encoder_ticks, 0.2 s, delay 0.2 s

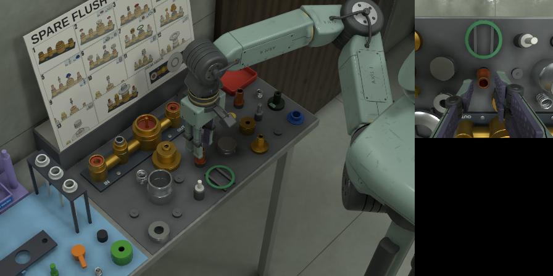R joints 48 105 -75 123 -69 93 -104, 590 110 77, 0 0 -100, -3 100 0, 30. Torso joints 570. Camera -95 815 1246, 45 -47 -76, -70 -72 4
2596,3246,1192,3451,1262,3110,867,30,570

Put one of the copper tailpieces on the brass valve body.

2597,3226,1156,3469,1226,3088,873,30,570
